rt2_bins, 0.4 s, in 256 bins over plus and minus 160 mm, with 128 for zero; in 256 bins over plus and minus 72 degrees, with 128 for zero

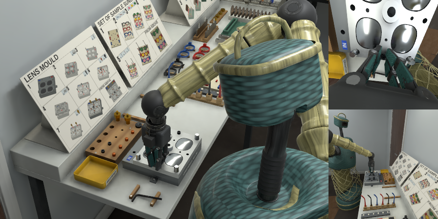R 619 -28 73, 0 0 -100, -88 -48 0, 20. Base. Camera -404 477 1115, 72 -37 -59, -47 -88 -1

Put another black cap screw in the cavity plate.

0 128 128 136 128 128 129 203 128 128 128
